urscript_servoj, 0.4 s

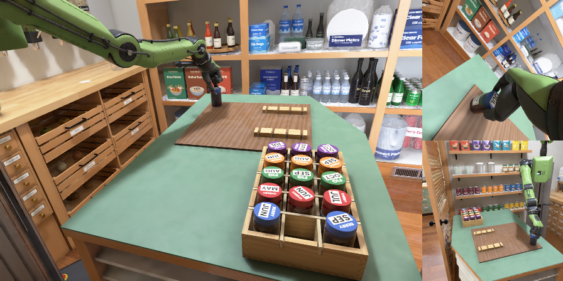R joints 49 -13 38 -49 -39, 719 3 974, 18 -21 -96, 76 65 0, 23, tips 15 20 124, 15 72 125, 7 44 70, -10 40 63. Torso joints 858. Base. Camera 115 -877 1293, 48 75 -46, 82 -57 -8
servoj([0.8520, -0.2336, 0.6687, -0.8574, -0.6824])
rq_move(193)
set_thumb([0.015, 0.020, 0.124])
set_index([0.015, 0.072, 0.125])
set_middle([0.007, 0.044, 0.070])
set_ring([-0.010, 0.040, 0.063])
set_torso([0.858])
set_base([0.000, 0.000, 0.0000])

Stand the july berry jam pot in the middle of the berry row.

servoj([0.8056, -0.2323, 0.8812, -1.0221, -0.6901])
rq_move(232)
set_thumb([0.016, 0.036, 0.121])
set_index([0.017, 0.055, 0.121])
set_middle([0.007, 0.044, 0.066])
set_ring([-0.010, 0.041, 0.058])
set_base([0.000, 0.000, 0.0001])
